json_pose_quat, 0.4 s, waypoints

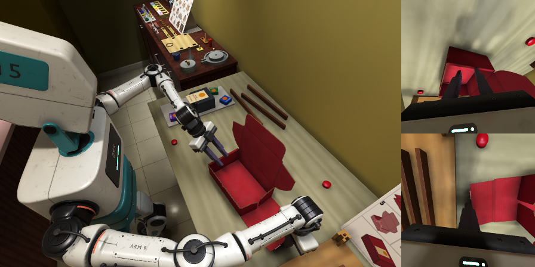R 634 -305 40, 0 -1 -100, -6 100 -1, 0. L 506 58 95, 45 -31 -84, 67 74 9, 40. Base. Camera 382 -483 874, 6 67 -74, 97 -21 -11
{"right": {"position": [0.634, -0.305, 0.040], "rotation": [0.001, -0.031, 1.000, -0.007], "gripper": 0.000}, "left": {"position": [0.506, 0.058, 0.095], "rotation": [0.276, 0.358, 0.890, -0.063], "gripper": 0.040}, "base": [0.000, 0.000, 0.000]}

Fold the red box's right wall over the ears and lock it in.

{"right": {"position": [0.626, -0.266, 0.068], "rotation": [-0.002, -0.086, 0.996, 0.003]}, "left": {"position": [0.504, 0.060, 0.075], "rotation": [0.255, 0.355, 0.896, -0.071]}}
